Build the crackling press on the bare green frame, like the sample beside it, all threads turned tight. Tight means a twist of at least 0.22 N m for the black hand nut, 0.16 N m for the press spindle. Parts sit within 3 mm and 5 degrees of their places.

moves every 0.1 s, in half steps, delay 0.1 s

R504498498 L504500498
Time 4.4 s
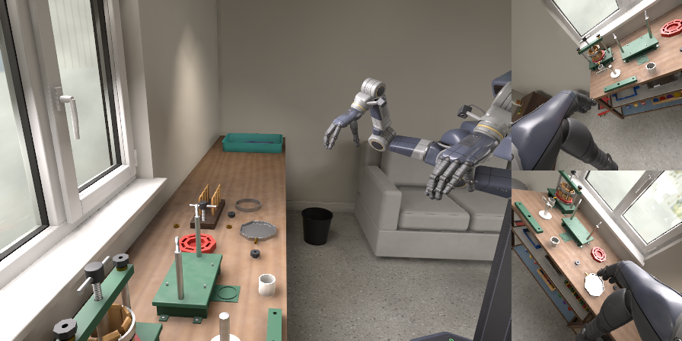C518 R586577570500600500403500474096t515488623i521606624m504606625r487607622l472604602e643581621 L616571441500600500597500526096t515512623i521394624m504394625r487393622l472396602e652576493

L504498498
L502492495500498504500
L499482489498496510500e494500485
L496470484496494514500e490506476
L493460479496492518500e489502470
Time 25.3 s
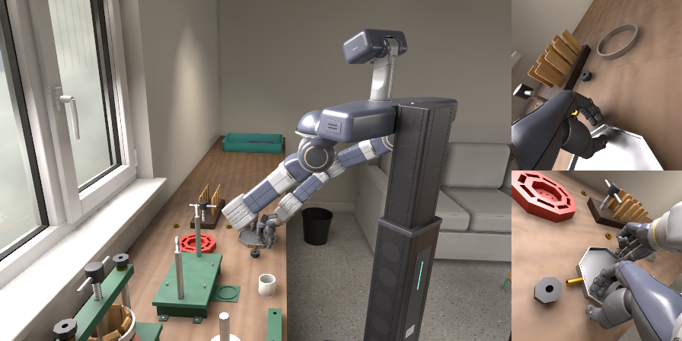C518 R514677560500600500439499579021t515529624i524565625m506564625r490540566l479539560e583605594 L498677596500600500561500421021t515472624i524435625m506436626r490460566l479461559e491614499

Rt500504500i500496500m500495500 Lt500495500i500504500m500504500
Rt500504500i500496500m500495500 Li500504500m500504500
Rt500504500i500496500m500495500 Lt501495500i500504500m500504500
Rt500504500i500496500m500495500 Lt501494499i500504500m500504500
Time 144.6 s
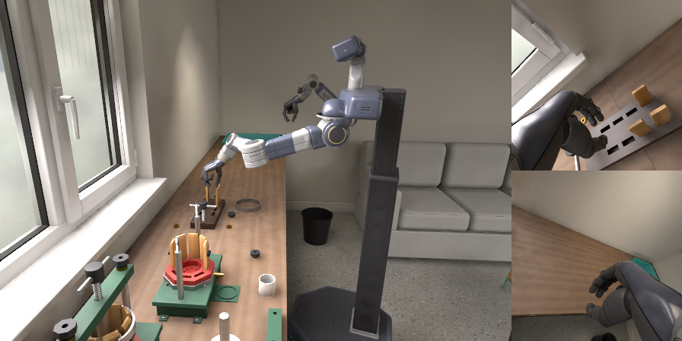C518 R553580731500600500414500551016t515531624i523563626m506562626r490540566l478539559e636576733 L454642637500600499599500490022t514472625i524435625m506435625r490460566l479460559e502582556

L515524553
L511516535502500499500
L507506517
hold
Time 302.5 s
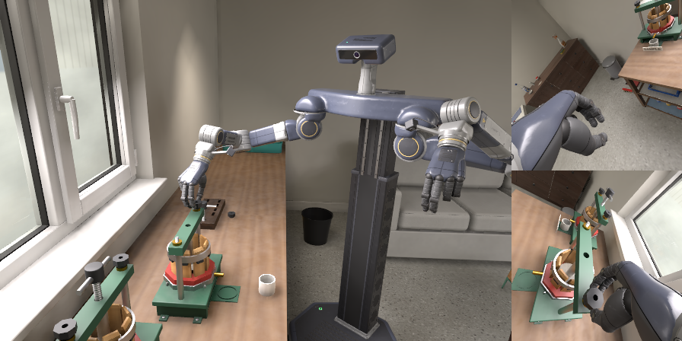C518 R452614518500600500442500419025t505527622i525568625m507568625r491540559l479540553e486584614 L606580439500600500557500582016t515469625i524437625m506437625r490459566l479461560e689566477

Rt519528491
R502496504501504502500t521528490l500501499
Rt522528490r499501499
hold
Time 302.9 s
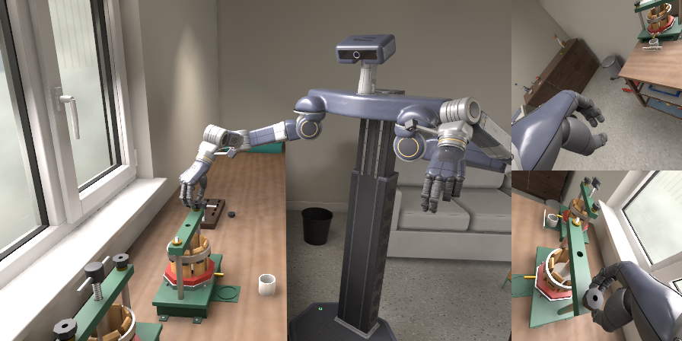C518 R452614518500600500435499424024t505528622i526567625m506567625r490541557l478542551e486584613 L605580439500600500557500582016t515469625i524437625m506437625r490459566l479461560e689566477

Rt513516497i497491498m499491497
Rt500501500i499499500m501500500r501499501
Rt499498500i499501500m501502500
Rt499497500i499502500m501504500
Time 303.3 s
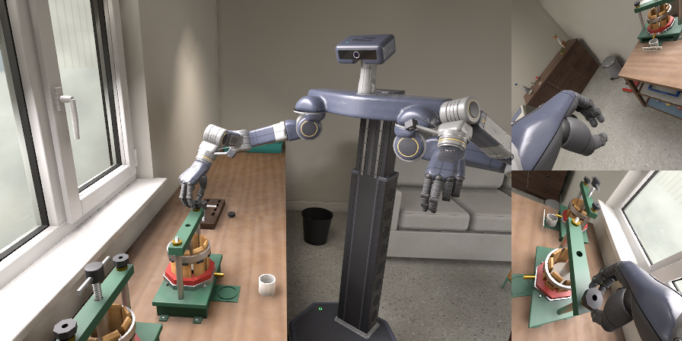C518 R452614519500600500434499425026t504527623i527569626m506567625r491541557l478542551e486584613 L605580439500600500557500582016t515469625i524437625m506437625r490459566l479461560e689566477

Rt500496500i500502500m500504500
Rt503492500i500506499m500507500r500500502l500499501
R501500502t507488501i499511499m500511500
Rt508490501i498509500m500508500r499501504l500498505
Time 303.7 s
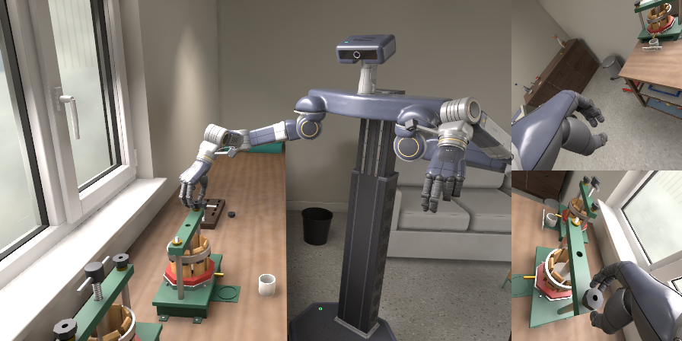C518 R453614519499600500434500425038t505521623i526574625m506574625r491540559l478541552e486584613 L606580439500600500557500582016t515469625i524437625m506437625r490459566l479461560e689566477

Rt507495501i498504500r499500504l500499503
Rr499499503
R502492504t503500501r500499503l501499503
R502480504r500500502
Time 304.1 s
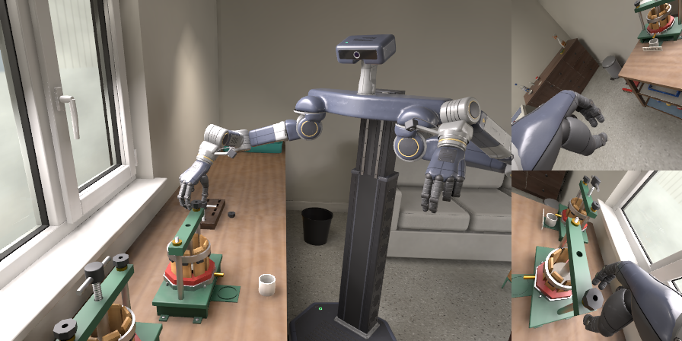C518 R453614519500600500434500425052t514513624i524580625m506580625r490540563l478539556e486584613 L606580439500600500557500582016t515469625i524437625m506437625r490459566l479461560e689566477

R501466502r500500502
R501458502r500500502l500500502
R501462502
R501468502
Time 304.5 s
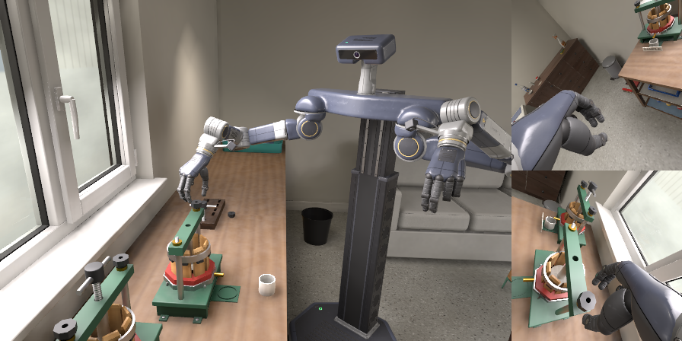C518 R452607519499600500434500425052t515513625i524580625m506580625r490540566l479539559e485581612 L606580439500600500557500582016t515469625i524437625m506437625r490459566l479461560e689566477

R503478501
hold
hold
hold
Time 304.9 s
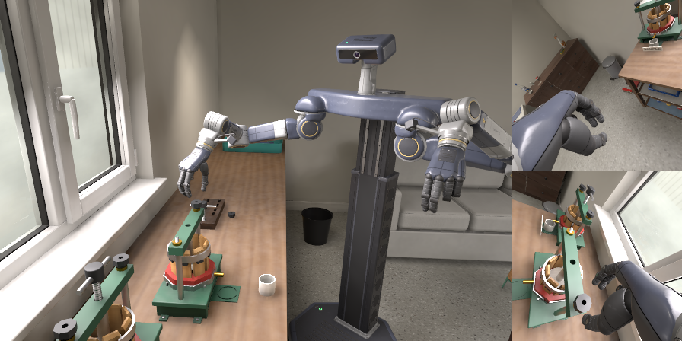C518 R453603518500600500434500425052t515513625i524580625m506580625r490540566l479539559e484578611 L606580439500600500557500582016t515469625i524437625m506437625r490459566l479461560e689566477

B501501498
B504507493
B510515485
B516523477
B521530469
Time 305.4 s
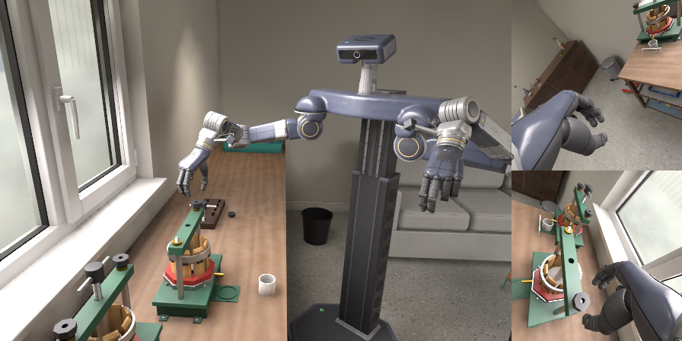C518 R452603520500600499431499427052t515513625i524580625m506580625r490540566l479539559e487579609 L602580436500600499560501580016t515469625i524437625m506437625r490459566l479461560e686565466

B526537462
R502498499 B530542457
B533546452
B536550448
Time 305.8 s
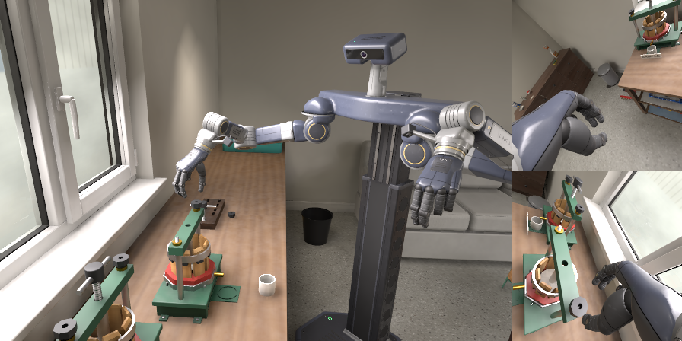C518 R449603517499600500423500436052t515513625i524580625m506580625r490540566l479539559e496579603 L588580415500600500569500572016t515469625i524437625m506437625r490459566l479461560e674565435

B539552445
B540553444
B539553444
B538553445
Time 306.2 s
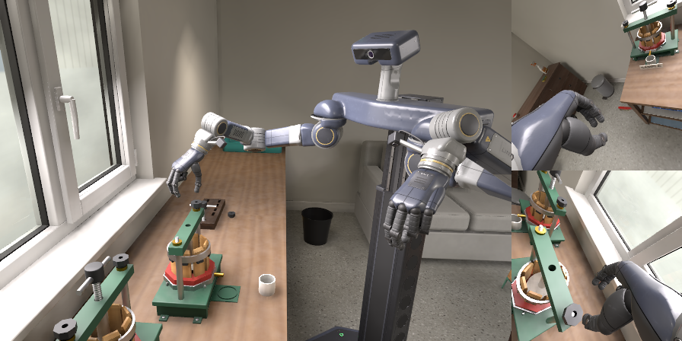C518 R444603516499600500413500450052t515514625i524580625m506580625r490540566l479539559e505579593 L564580392500600500581500559016t515469625i524437625m506437625r490459566l479461560e651565396

B537550447
B534547450
B531543455
B527537461
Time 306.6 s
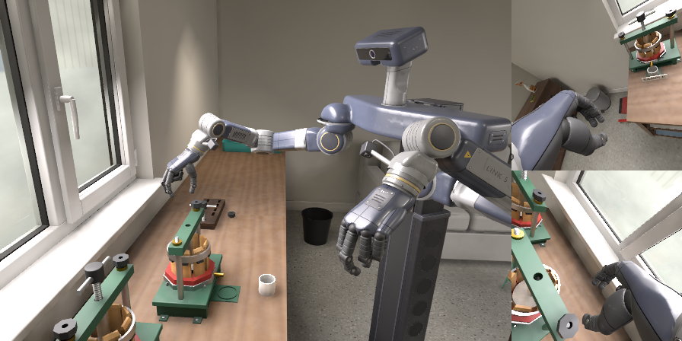C518 R441603516499600500407500463052t515514625i524580625m506580625r490540566l479539559e511579585 L541581376500600500588500547016t515469625i524437625m506437625r490459566l479461560e632565372

B522531468
B516524475
B511517482
B506509491
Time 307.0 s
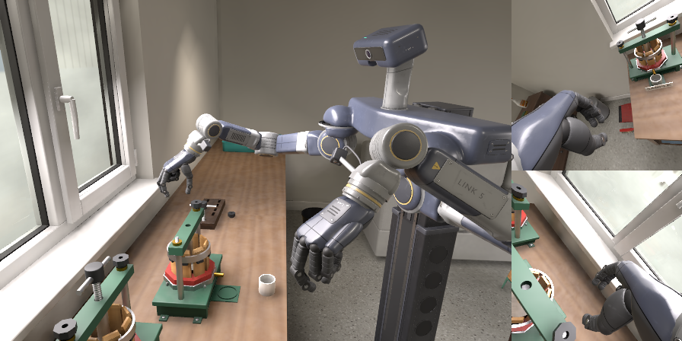C518 R438603517500600500404500473052t515514625i524580625m506580625r490540566l479539559e515579578 L523581367500600500593500537016t515469625i524437625m506437625r490459566l479461560e614565353

hold
hold
hold
hold
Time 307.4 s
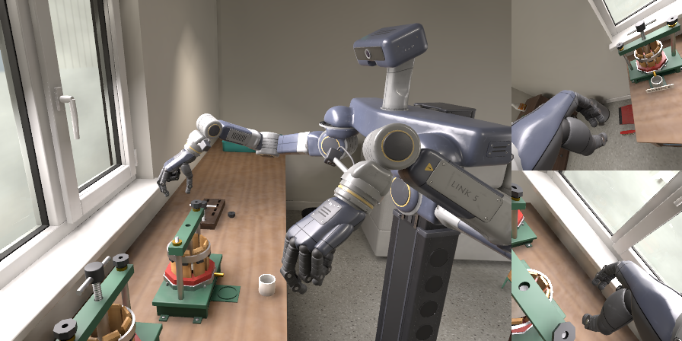C518 R438603517500600500403500475052t515514625i524580625m506580625r490540566l479539559e516579577 L521580366500600500593500536016t515469625i524437625m506437625r490459566l479461560e611565351

hold
hold
hold
hold
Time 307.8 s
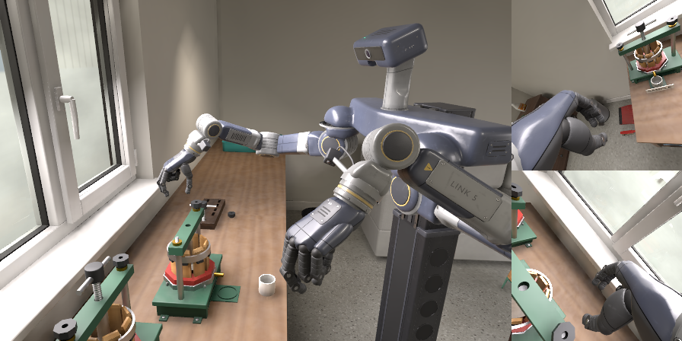C518 R437603517500600500403500475052t515514625i524580625m506580625r490540566l479539559e516579576 L520580366500600500593500536016t515469625i524437625m506437625r490459566l479461560e611566351

hold
R508506523500508500500t500501500m500499500
R515516546500518500500
R523524569500528500500
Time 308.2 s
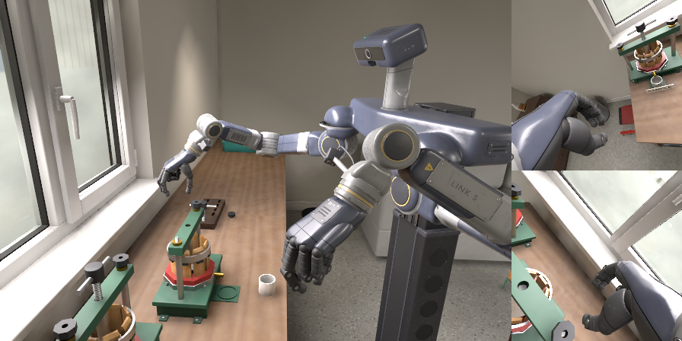C518 R438604519500600500403500477052t515514625i524580625m506580625r490540566l479539559e517579577 L520580366500600500593500536016t515469625i524437625m506437625r490459566l479461560e611566351

R529530584500534500500e549522537
R530534591500536500500e553522536
R529534589500536500500e553524531
R528534587500536500500e550524526
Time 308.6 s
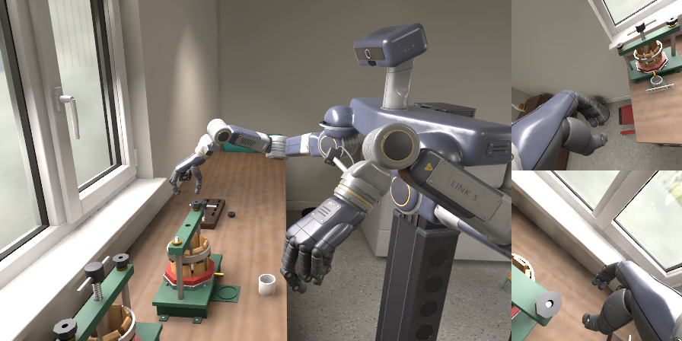C518 R444610536499600500400499501051t515514625i524580625m506580625r490540566l479539559e527584585 L521580366500600500593500536016t515469625i524437625m506437625r490459566l479461560e611565351

R530536586500538500500e550524521
R530536588500538500500e550524517
R529534589500536500500e549522515
R529536589500536500500e544522511
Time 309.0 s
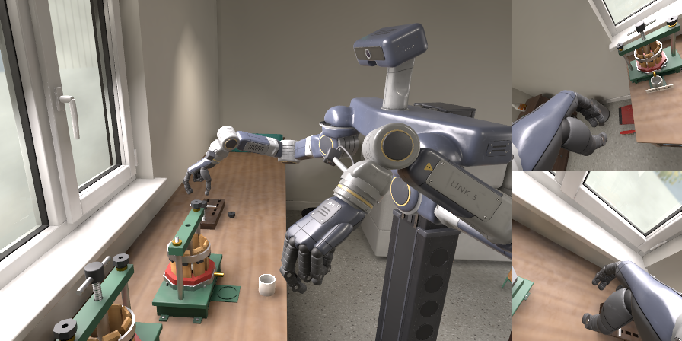C518 R450618556499600500405499530051t515514625i524580625m506580625r490540566l479539559e539590590 L520580366500600500593500536016t515469625i524437625m506437625r490459566l479461560e611565351

R530538586500536500500e542522507
R530538586500536500500e539520505
R528538587502536499500e535520502
R528538587502538499500e531520499
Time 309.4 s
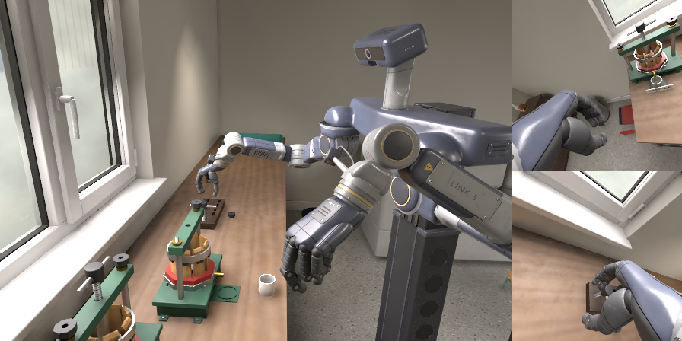C518 R457627575499600500417499555051t515514625i524580625m506580625r490540566l479539559e550595592 L520580366500600500593500536016t515469625i524437625m506437625r490459566l479461560e611566351

R530540586500538500500e529518498
R530540586500536500500e526516498
R529540584500536500500e520516496
R529542584500536500500e515516494
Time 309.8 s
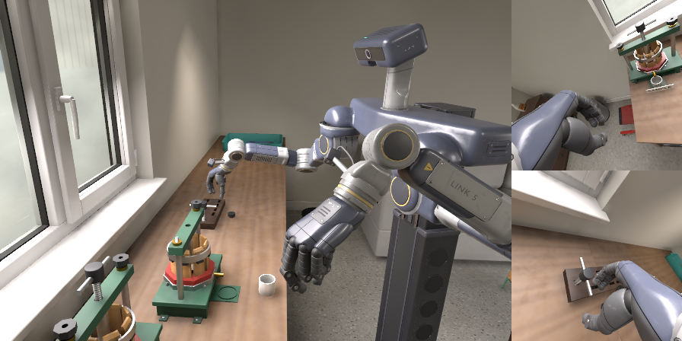C518 R464637597500600500438500579051t515514625i524580625m506580625r490540566l479539559e558600591 L520580366500600500593500536016t515469625i524437625m506437625r490459566l479461560e610565351

R529544584500536500500e511514494
R528546583500536500500e506512495
R529548580500538500500e501510493
R527552576503538501500e494510492
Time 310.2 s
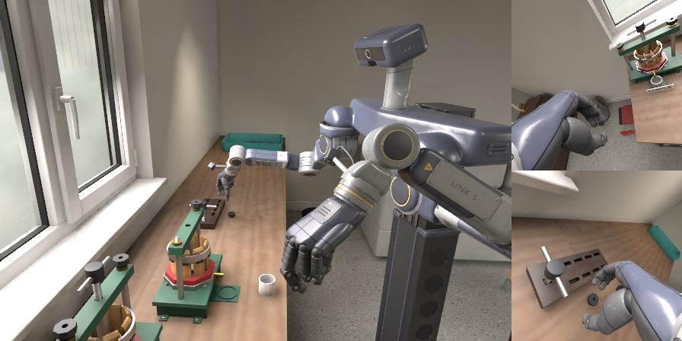C518 R469646613500600499459501591051t515514625i524580625m506580625r490540566l479539559e559602590 L520580366500600500593500536016t515469625i524437625m506437625r490459566l479461560e610566351

R524558571503536501500
R519564553500532500500
R514562535500528500500
R508552519503522501500
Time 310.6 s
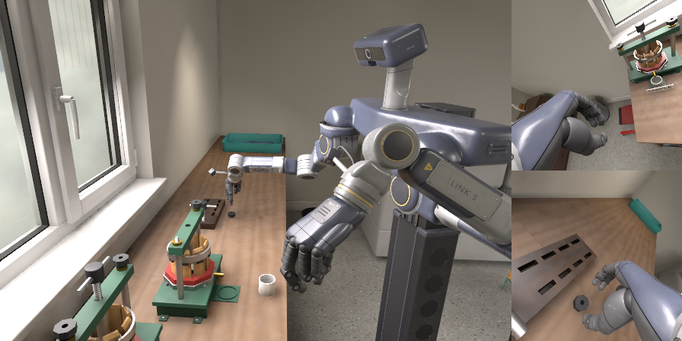C518 R475661629500600499489500599051t515514625i524580625m506580625r490540566l479539559e555606587 L520580366500600500593500536016t515469625i524437625m506437625r490459566l479461560e610566351

R505538504503516501500
R502520499500508500500
hold
hold
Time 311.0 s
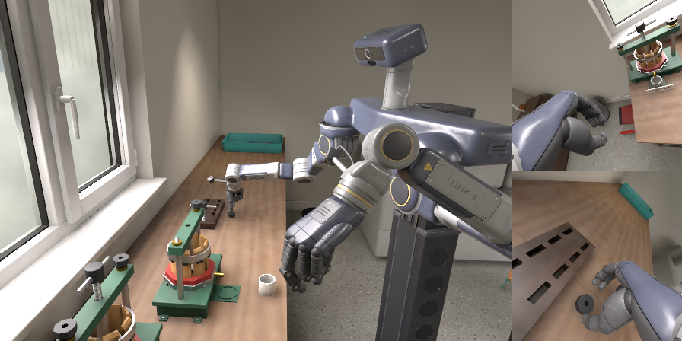C518 R475669631500600500499500600051t515514625i524580625m506580625r490540566l479539559e553608585 L520580366500600500593500536016t515469625i524437625m506437625r490459566l479461560e610565351

hold
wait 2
R501498497
hold
hold
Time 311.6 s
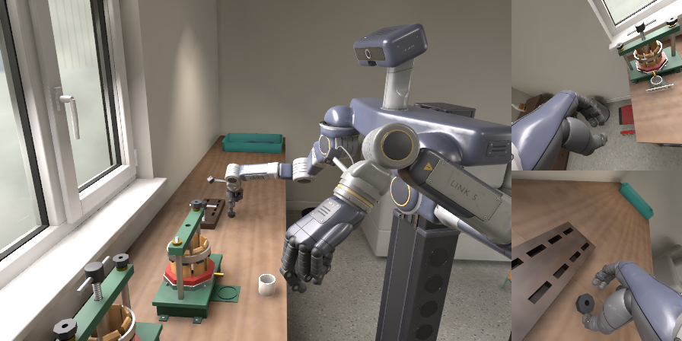C518 R475668631500600500499500600051t515514625i524580625m506580625r490540566l479539559e553608585 L520580366500600500593500536016t515469625i524437625m506437625r490459566l479461560e610565351

hold
R502516499500502500500
R502534499e493504495
R504536498e493504495
R502528499
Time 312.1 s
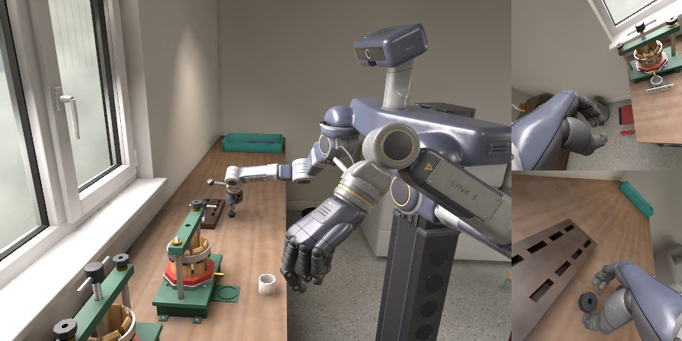C518 R475673630500600500499500600051t515514625i524580625m506580625r490540566l479539559e552608584 L520580366500600500593500536016t515469625i524437625m506437625r490459566l479461560e610565351

R502516499
hold
hold
Rt500504500i500496501m500496500
Rt500505500i500495501m500495500
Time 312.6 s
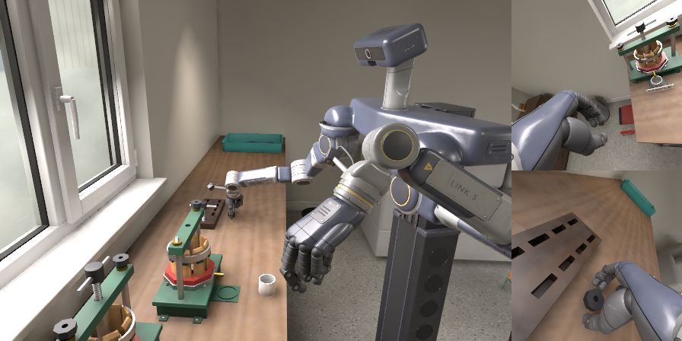C518 R475676630500600500499500600051t515514625i524580625m506580625r490540566l479539559e551609583 L520580366500600500593500536016t515469625i524437625m506437625r490459566l479461560e611565351

R502500499i500495500m500495500
Rt500504500i500494500m500495500
Rt500504500i500494500m500495500
Rt500504500i500494500m500495500
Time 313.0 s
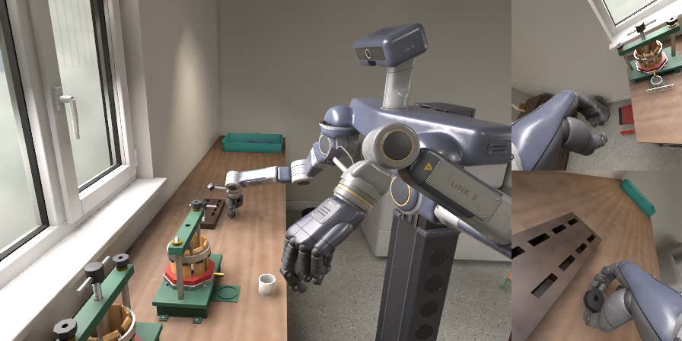C518 R475677630500600500499500600038t515520625i524573626m506573625r490540566l479539559e551609583 L520580366500600500593500536016t515469625i524437625m506437625r490459566l479461560e610565351

Rt500505500i499494500m500495500
Rt500501500i499494500m500495500
Rt500505499i499497499m500498499
Rt501514497i499494498m500496498r500501498l500501498
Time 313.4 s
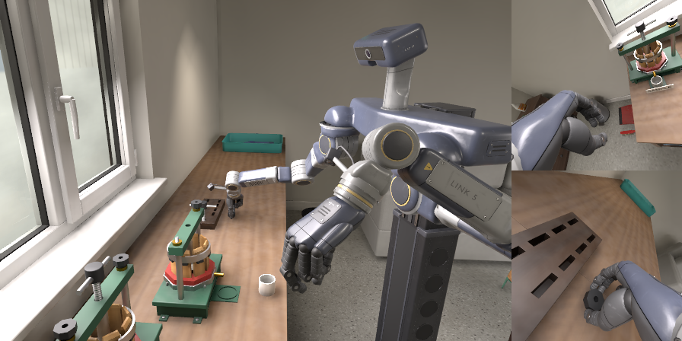C518 R475677630500600500499500600032t515521625i524568626m506569626r490540566l479539559e551609583 L520580366500600500593500536016t515469625i524437625m506437625r490459566l479461560e610565351

Rt502523494i499492497m500493497r500500497l501500497
Rt502523494i499490497m499491497r500500497l501501497
R503496501t502523494i499488497m499490497r500500497l501501498
R503486501r500500497l500500498
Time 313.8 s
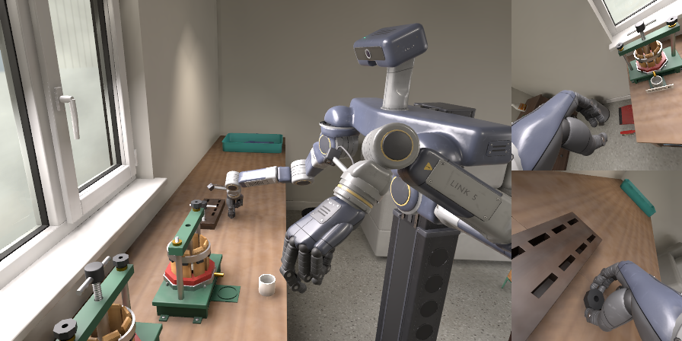C518 R475677630500600500499500600030t515524624i524568625m506568625r490540563l479540556e551609583 L520580366500600500593500536016t515469625i524437625m506437625r490459566l479461560e611565351

R502476499r500500497l500500498
R502470499m500489496r500500497l500500498
R502468499t501515496i498492498m500492497r500500497l500501498
R503480501l500501498
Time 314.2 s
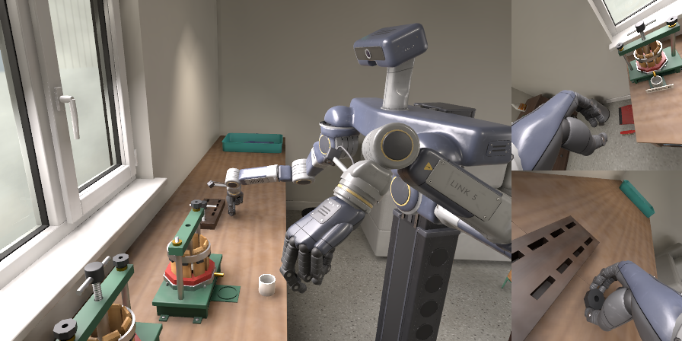C518 R476672630500600500499500600029t515524624i524567625m506568625r490540560l479540554e552608585 L520580366500600500593500536016t515469625i524437625m506437625r490459566l479461560e611565351

Rr500501498l500501498
R500498500
R500498500
R502494499r499501499l500501499
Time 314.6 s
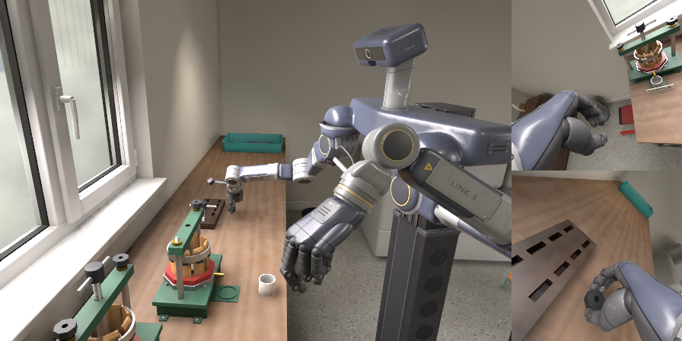C518 R475670630500600500499500600029t515523624i524567625m505568625r490541557l478541552e552608585 L520580366500600500593500536016t515469625i524437625m506437625r490459566l479461560e610565351

R502474495500492500500
R501450488500482500500e526488516
R499434469500472500500r500502499e534486518
R497426447500464500500e537490514
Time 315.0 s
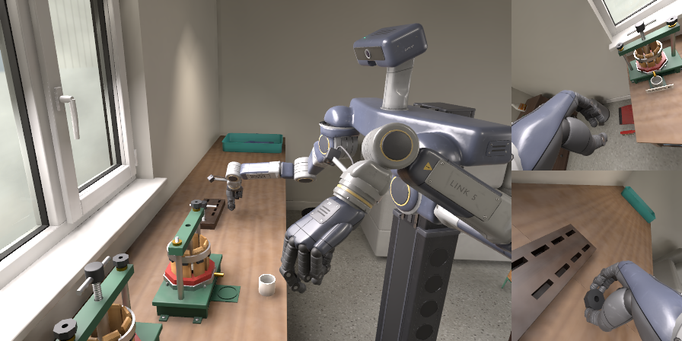C518 R475663628500600500490500599029t515523624i524567625m505568625r490541556l478542551e557606587 L520580366500600500593500536016t515469625i524437625m506437625r490459566l479461560e610565351

R494426433500462500500t500517496e532490513
R493432427500462500500t501519495i499490497m501491497e523486513
R492436425500462500500t501521494i499489497m500490497
R491438423500462500500t501522494
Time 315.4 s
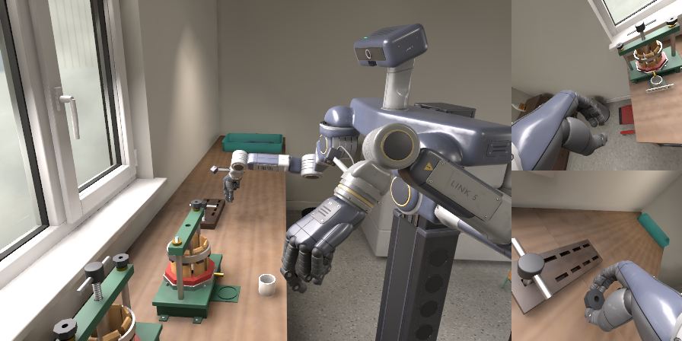C518 R473647613500600501462499592029t515524624i524567625m506568625r490543556l478542551e563603590 L520580366500600500593500536016t515469625i524437625m506437625r490459566l479461560e610565351

R492440421498464501500
R492442421497464499500m500489496e497480511
R491444419499462498500e491474514
R491446419500462500500e486476512
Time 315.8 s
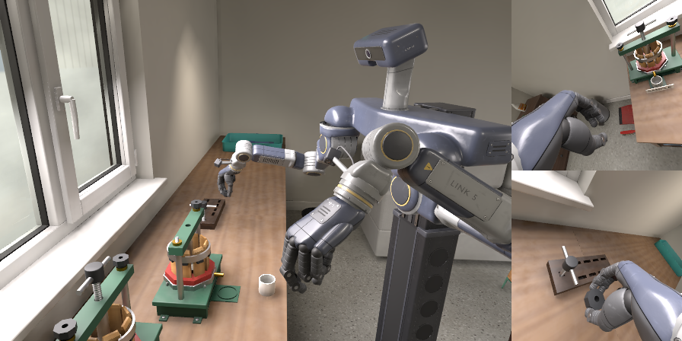C518 R471635598499600501440499580029t514524624i525567625m506568625r490543556l478542551e564601591 L520580366500600500593500536016t515469625i524437625m506437625r490459566l479461560e610565351

R491446419498462501500t502520495i498491498m500490497e482478509
R490446417498462501500t501518496m500491497e474478507
R489448415500462500500t502520495m500490497e469476505
R489450415500462500500t501518496m500491497e463474503
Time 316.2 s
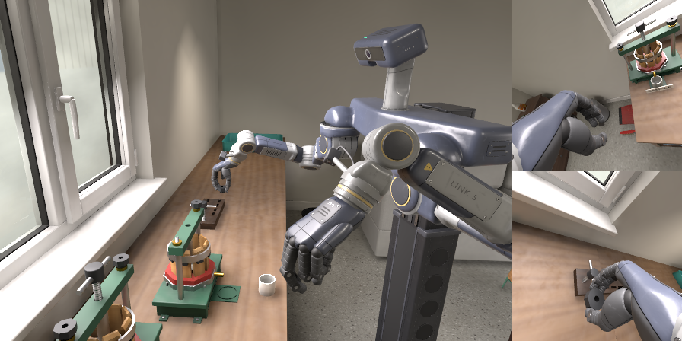C518 R468624579499600500419499559029t515524624i524567625m506568625r490543556l478542551e560596594 L520580366500600500593500536016t515469625i524437625m506437625r490459566l479461560e610566351

R489452415498462501500t501515496i498492498m500492497e460474501
R491452414497464499500
R491452414500464500500
R491456414500462500500
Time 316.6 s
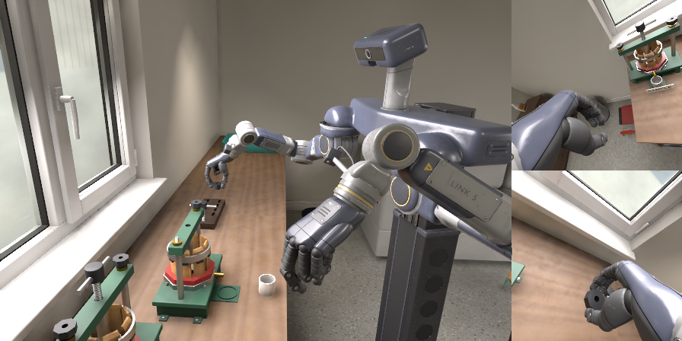C518 R466613560500600500406500533029t515523624i524567626m506568625r490543556l478542551e551590594 L520580366500600500593500536016t515469625i524437625m506437625r490459566l479461560e610566351

R490458413498462501500e450470490
R489458411498462501500t501517496
R489458411500462500500t501516497
R487462412500464500500
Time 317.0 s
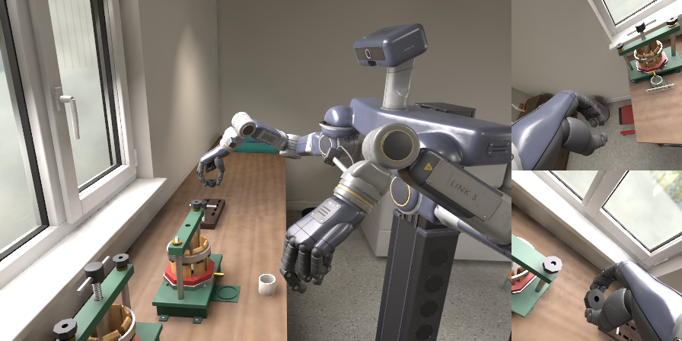C518 R463603540499600500400499504029t515523624i524567626m506568625r490543556l478542551e539584592 L520580366500600500593500536016t515469625i524437625m506437625r490459566l479461560e610565351

R486464410498464501500
R488466409498462501500e440470464
R490470408500462500500e445472464
R488472409500462500500t501517496e445480456
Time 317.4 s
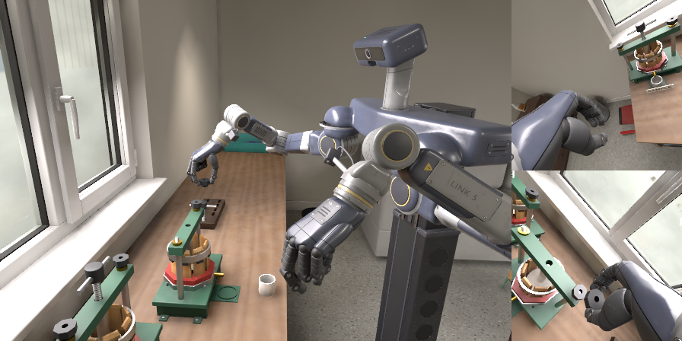C518 R459595520499600500403500475029t514523625i524567626m506568625r490543556l478542551e525578585 L520580366500600500593500536016t515469625i524437625m506437625r490459566l479461560e611566351

R487474407498462501500t501516496e445484447
R486480405498464501500e445480443
R486486405500464500500
R486490405500462500500t501517496
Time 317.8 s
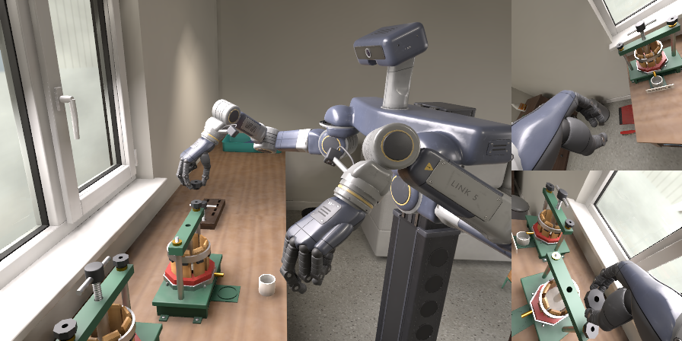C518 R455590496500600500416500445029t515523625i524567626m506568625r490543556l478542551e509572570 L521581366500600500593500536016t515469625i524437625m506437625r490459566l479461560e611566351

R486496405498462501500t501516496
R485508406498464501500t501517496e464498431
R485524411498464501500t501519495i499490497m500491497e469502433
R485540420498462501500t502521494i499489497m500490496
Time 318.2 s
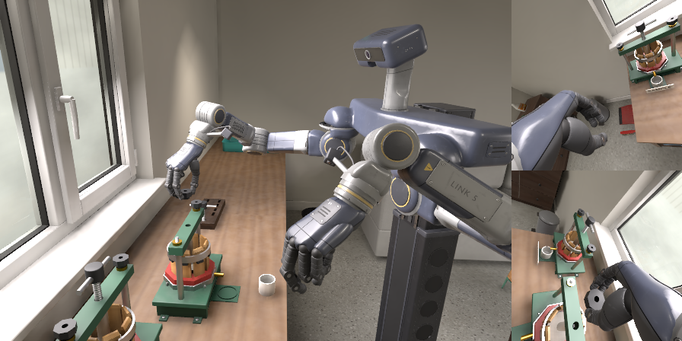C518 R451590477500600500433500426029t515524625i524567626m506568625r490543556l478542551e502571559 L520580366500600500593500536016t515469625i524437625m506437625r490459566l479461560e611565351

R487556441498466501500t502522494
R492564463498470501500
R497558486500480500500
R500540500500492500500
